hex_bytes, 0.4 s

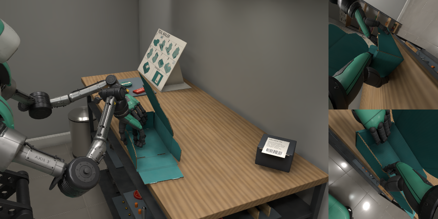R -141 641 1082, -22 96 -18, 76 28 58, 35, tips 18 52 120, 21 103 125, 5 101 124, -13 102 121, -28 102 104. L -106 651 1252, 49 87 -6, -31 24 92, 28, tips 15 -28 125, 21 -71 126, 4 -70 126, -13 -70 121, -28 -69 109. Base. Camera 1452, 0 42 91, 100 -1 0

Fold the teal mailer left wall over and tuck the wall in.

800800800800800800CAA8008008008008008008008008008008008008008008007F38218296BC8028C9C6F7FB7BF7FD8008008008008008008008008007FE7CC7FB800800800
